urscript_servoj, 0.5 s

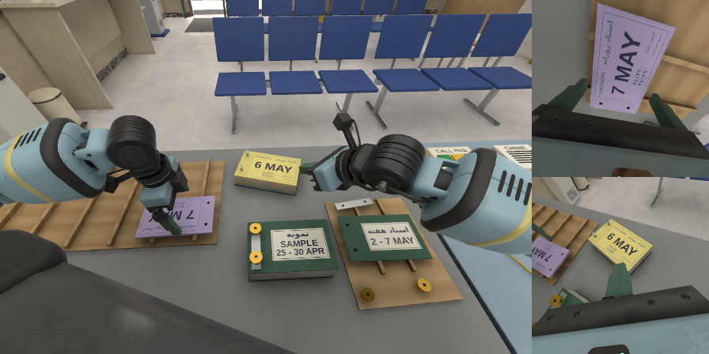R joints 101 27 -81 102 -121 47 22, 562 45 134, 41 64 -65, 85 -53 2, 0. L joints 75 68 -54 126 75 -91 165, 411 313 63, 7 -6 -100, 92 39 4, 110. Torso joints 403. Base. Head 18 48. Camera 190 24 506, 64 20 -74, 31 -95 0
servoj([1.7651, 0.4663, -1.4211, 1.7886, -2.1177, 0.8277, 0.3861]) # right
rq_move(255) # right
servoj([1.3097, 1.1787, -0.9407, 2.1936, 1.3035, -1.5847, 2.8820]) # left
rq_move(0) # left
set_torso([0.403])
set_base([0.000, 0.000, 0.0000])
set_head([0.3114, 0.8386])

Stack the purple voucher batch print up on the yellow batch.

servoj([1.7627, 0.4658, -1.4223, 1.7869, -2.1185, 0.8257, 0.3855]) # right
servoj([1.2974, 1.1792, -0.9909, 2.1785, 1.2664, -1.5346, 2.8772]) # left
set_base([0.000, 0.000, -0.0002])
